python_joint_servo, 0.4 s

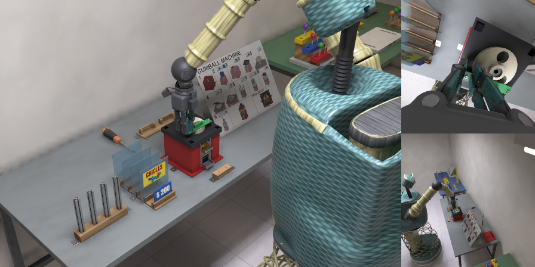R joints 138 -4 40 110 -40 -39 51, 603 127 185, 2 0 -100, 28 -96 1, 16. Torso joints 596. Base. Camera -712 978 1191, 68 -48 -55, -58 -82 0
arm.servo_j([2.403, -0.073, 0.701, 1.924, -0.701, -0.684, 0.886])
arm.gripper.move(0.016)
torso.move(0.596)
base.move(0.000, 0.000, 0.000)

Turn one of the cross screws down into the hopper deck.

arm.servo_j([2.270, 0.055, 0.856, 1.928, -0.951, -0.821, 0.146])
arm.gripper.move(0.015)
